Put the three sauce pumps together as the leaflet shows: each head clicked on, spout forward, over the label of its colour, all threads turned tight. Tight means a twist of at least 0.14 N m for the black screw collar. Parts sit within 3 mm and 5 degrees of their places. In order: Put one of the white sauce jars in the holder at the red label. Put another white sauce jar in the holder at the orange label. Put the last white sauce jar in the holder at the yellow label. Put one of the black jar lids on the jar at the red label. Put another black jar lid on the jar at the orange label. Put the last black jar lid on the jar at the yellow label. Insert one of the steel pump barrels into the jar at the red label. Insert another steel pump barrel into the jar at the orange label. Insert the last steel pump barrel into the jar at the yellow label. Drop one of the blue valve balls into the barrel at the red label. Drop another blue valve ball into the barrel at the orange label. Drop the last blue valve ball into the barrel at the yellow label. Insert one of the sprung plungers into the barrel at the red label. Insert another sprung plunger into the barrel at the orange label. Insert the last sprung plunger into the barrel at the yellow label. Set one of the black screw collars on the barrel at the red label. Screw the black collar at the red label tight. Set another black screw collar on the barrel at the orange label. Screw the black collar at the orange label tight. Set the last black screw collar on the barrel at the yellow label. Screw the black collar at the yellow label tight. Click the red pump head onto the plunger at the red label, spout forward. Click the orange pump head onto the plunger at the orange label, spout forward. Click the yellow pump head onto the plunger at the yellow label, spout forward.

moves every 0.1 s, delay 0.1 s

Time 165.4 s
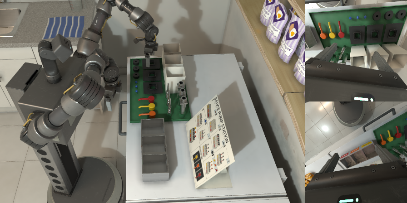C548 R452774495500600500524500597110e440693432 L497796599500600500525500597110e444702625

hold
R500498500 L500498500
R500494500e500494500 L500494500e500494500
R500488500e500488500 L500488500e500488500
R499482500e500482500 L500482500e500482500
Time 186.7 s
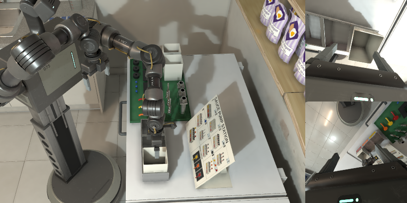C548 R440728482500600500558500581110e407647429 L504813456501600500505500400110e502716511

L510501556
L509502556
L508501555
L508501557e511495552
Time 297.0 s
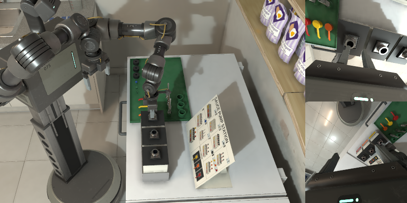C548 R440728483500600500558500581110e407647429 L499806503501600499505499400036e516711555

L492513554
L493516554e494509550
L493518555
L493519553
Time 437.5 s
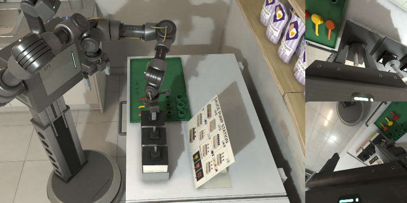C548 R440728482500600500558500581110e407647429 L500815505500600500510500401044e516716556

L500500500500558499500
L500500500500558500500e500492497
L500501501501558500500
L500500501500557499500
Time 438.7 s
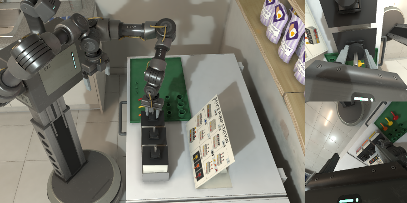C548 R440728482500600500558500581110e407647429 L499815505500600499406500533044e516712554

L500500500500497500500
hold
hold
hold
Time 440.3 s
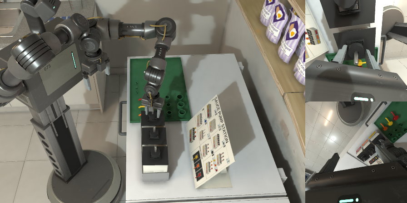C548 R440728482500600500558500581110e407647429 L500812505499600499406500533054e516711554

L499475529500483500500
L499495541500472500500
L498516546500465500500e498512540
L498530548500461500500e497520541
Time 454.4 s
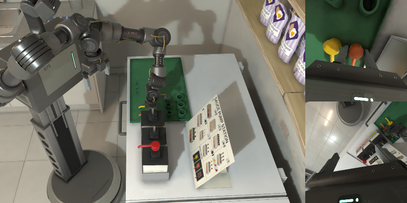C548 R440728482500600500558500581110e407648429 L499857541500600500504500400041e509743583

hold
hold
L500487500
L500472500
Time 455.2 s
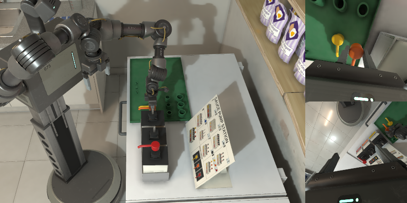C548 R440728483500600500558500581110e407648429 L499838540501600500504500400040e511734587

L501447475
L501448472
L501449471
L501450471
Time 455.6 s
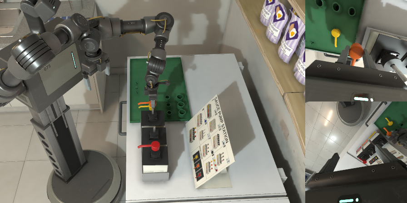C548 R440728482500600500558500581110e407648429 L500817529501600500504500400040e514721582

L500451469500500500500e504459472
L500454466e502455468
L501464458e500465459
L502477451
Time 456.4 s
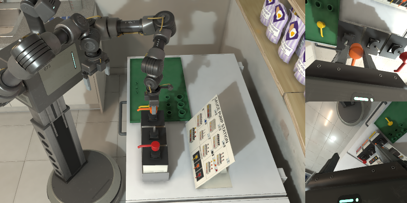C548 R440728482500600500558500581110e407647429 L501793493500600501504501400040e514700550

L501502453
L500502465
L501501481
L501500494
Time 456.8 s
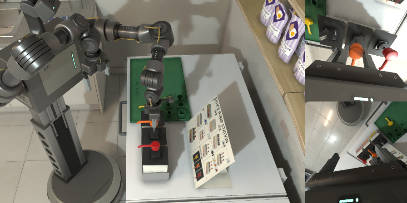C548 R440728482500600500558500581110e407647429 L501794475500600501504501400040e511702531

hold
hold
hold
hold
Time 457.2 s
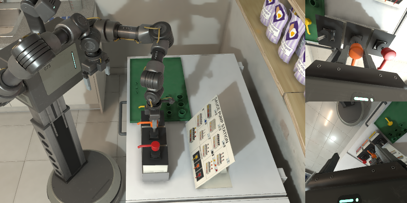C548 R440728483500600500558500581110e407647429 L501794475501600500504500400040e510702530

L500504500500499500500e499500498
L500509500
L500511501500499500500
L500509501
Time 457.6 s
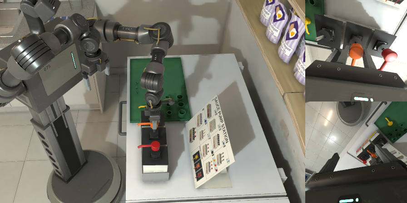C548 R440728482500600500558500581110e407648429 L501796475501600500505500400040e510702530

L500509500
L500509500
L499509500
L500510500
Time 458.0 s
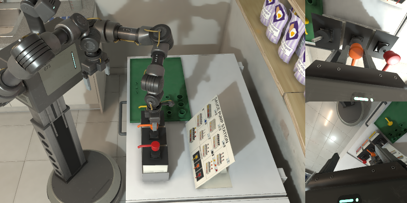C548 R440728482500600500558500581110e407648429 L501799475501600500506500400040e510705529

L501512500
L501514501
L501511501
hold
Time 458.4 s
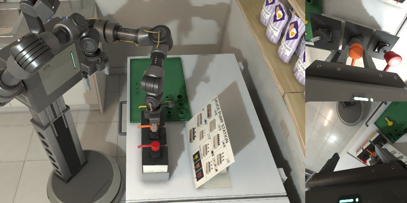C548 R439728483500600500558500581110e407648429 L501800475501600500506500400040e510706529

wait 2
L501506501
L501501501501500500515
hold
L501500500
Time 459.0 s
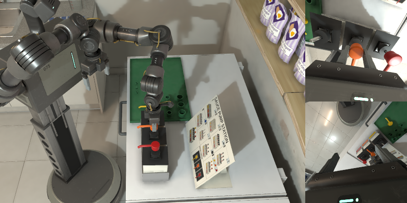C548 R440728482500600500558500581110e407648429 L501800475501600500506500400044e510706529

hold
L499496501
L499487501
L500476502
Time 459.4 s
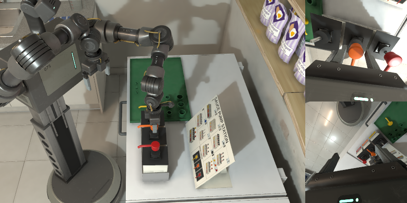C548 R440728482500600500558500581110e407648429 L501800475501600501506501400055e510706529

L500468512e500471514
L499468527e502465528
L498482543e506477540
L497500553500500501500e509495547
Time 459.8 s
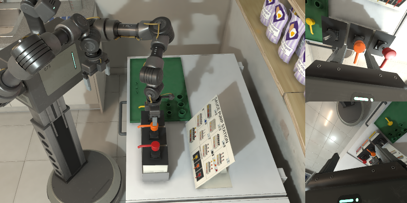C548 R440728482500600500558500581110e407647429 L502789480501600500506500400055e511696535

L498511557e509507549
L499515556e507509550
L498516555
L497519553
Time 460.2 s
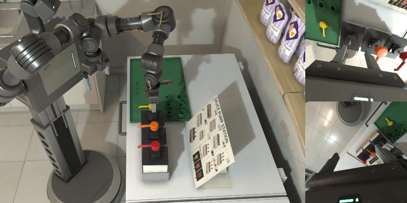C548 R440728483500600500558500581110e407648429 L501791502501600500506500400055e514696555

L497526547
L497534542500501500500
L498541539
L499544536
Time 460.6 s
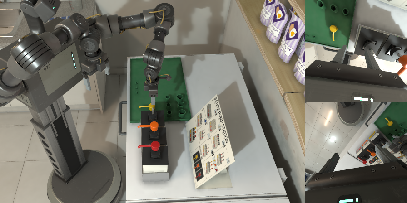C548 R440728482500600500558500581110e407648429 L500802522501600500505500400055e515704574

L500545535
L499545535
L498544535
L498545535
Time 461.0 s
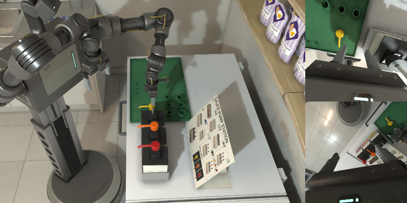C548 R440728482500600500558500581110e407648429 L500820537500600500505500400055e513717586

L498545534e486531529
L499543533e484530529
L499535528
L500526521
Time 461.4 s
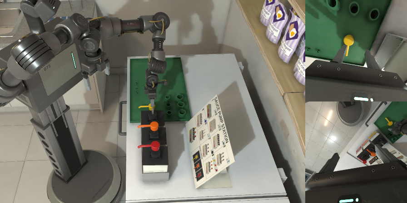C548 R440728482500600500558500581110e407648429 L499839551500600500505500400055e508730598

L499514511
hold
hold
hold
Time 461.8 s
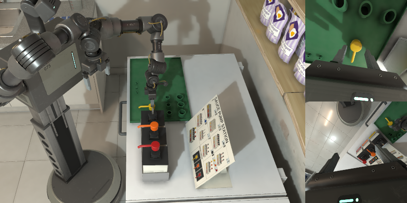C548 R440728483500600500558500581110e407648429 L499846557501600500505500400055e505733602

L500507500
L499516500
L499522500
L500522500
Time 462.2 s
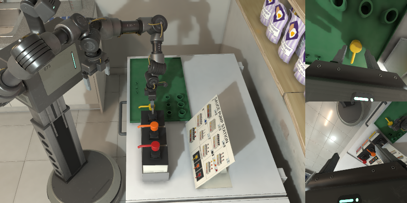C548 R440728482500600500558500581110e407648429 L499849557500600500505500400055e505735601

L500518500
L499512500
hold
hold
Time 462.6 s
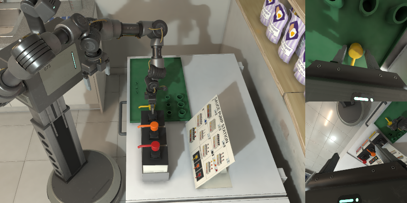C548 R440728482500600500558500581110e407647429 L499857557500600500505500400055e505740598

L500500500
L500500500500500500475
hold
hold
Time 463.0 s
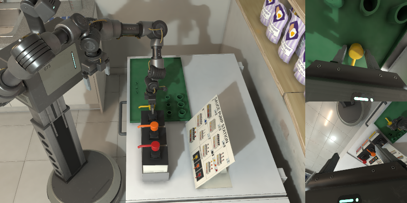C548 R440728482500600500558500581110e407648429 L499857557500600500505500400050e505740598

hold
hold
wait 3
L500487498
L500473494
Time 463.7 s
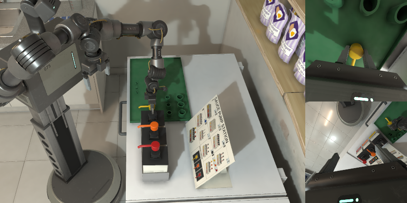C548 R440728482500600500558500581110e407648429 L499857557500600500505500400040e505740598

L500461484
L500455474e510478488
L501451467e513476480
L501452465e514475476
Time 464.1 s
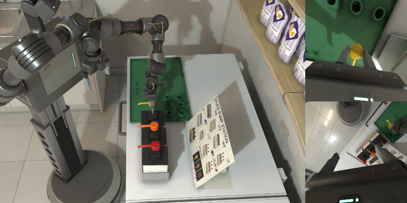C548 R440728483500600500558500581110e407648429 L499840550501600500505500400040e507733598

L501452464
L501453465
L501453466
L501453466
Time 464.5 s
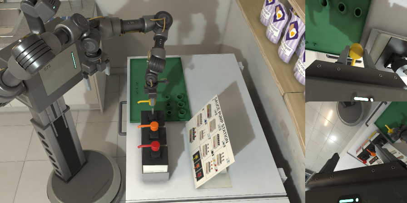C548 R440728482500600500558500581110e407648429 L499820535501600500505500400040e512723588

L500453465
L500454463e505462463
L501458460e503458460
L501465458e501466460
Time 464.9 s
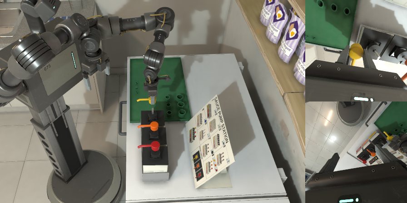C548 R440728483500600500558500581110e407648429 L499801521501600500505500400040e515710575

L501480461
L501493467
L501500480
hold
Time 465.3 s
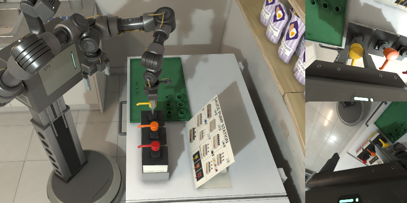C548 R440728482500600500558500581110e407648429 L500794505500600501505501400040e515701560

hold
hold
hold
hold
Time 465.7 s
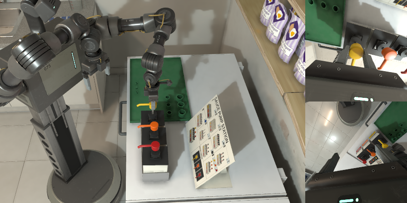C548 R440728483500600500558500581110e407648429 L500794505500600500505500400040e515701558

L499504500
L499509501
L499511502500499500500
L500509501
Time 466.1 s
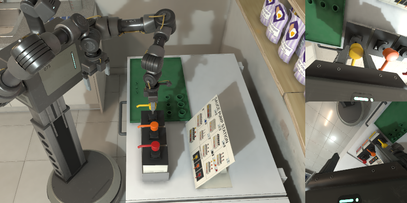C548 R440728482500600500558500581110e407648429 L500796505500600500505500400040e515702558

L500508501
L500508500
L499510500
L500512500
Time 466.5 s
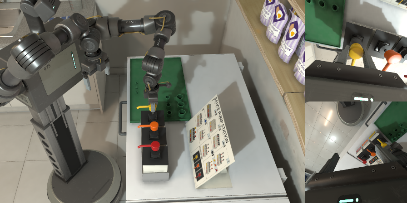C548 R440728482500600500558500581110e407647429 L500799505501600500506500400040e516704558

L501513501
L501515501
L501515502
hold
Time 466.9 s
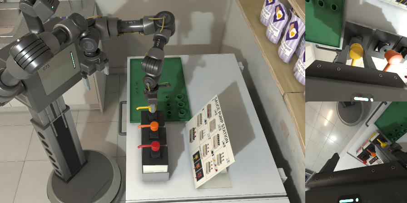C548 R439728483500600500558500581110e407647429 L499800505501600500506500400040e516706558

hold
hold
L500506501
L500501501501500500515
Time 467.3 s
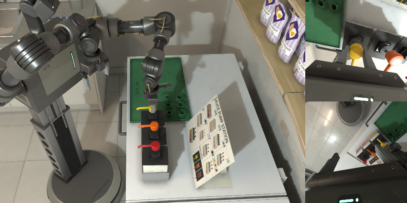C548 R439728482500600500558500581110e407648429 L499800505501600500506500400040e516706558

L501501501
hold
hold
L498496500
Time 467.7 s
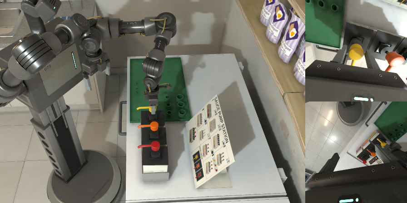C548 R441728482500600500558500581110e407648429 L500801505501600501506501400055e516706557

L499488500
L500478500e498482503
L500465500e495468503
L500457500e492458504
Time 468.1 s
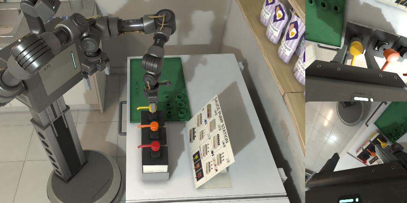C548 R440728482500600500558500581110e407647429 L500795505501600501506500400055e515703558

L499460500e492464506
L499470500e494477505
L499484500e497489502
hold
